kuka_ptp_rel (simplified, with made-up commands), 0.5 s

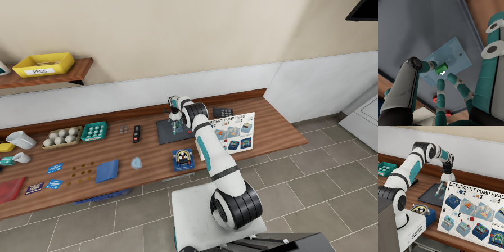R joints -10 70 53 0 57 98, 758 124 47, 0 0 -100, 4 -100 0, 33, tips 0 -27 146, 112 -37 129, 13 19 147, -14 19 147, -112 -37 130. Torso joints 766. Base. Camera 20 172 881, 63 -14 -76, -21 -98 0

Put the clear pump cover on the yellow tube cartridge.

PTP_REL {A1 0.09, A2 1.52, A3 -1.35, A4 0.00, A5 -0.15, A6 -0.09}
GRIP(19.1)
SET_thumb({thumb_x 0.0, thumb_y 3.8, thumb_z -3.1})
SET_index({index_x -3.5, index_y 1.7, index_z 3.5})
SET_middle({middle_x -3.4, middle_y -5.4, middle_z -3.4})
SET_ring({ring_x 4.3, ring_y -5.1, ring_z -3.6})
SET_little({little_x 2.3, little_y 1.0, little_z 1.4})
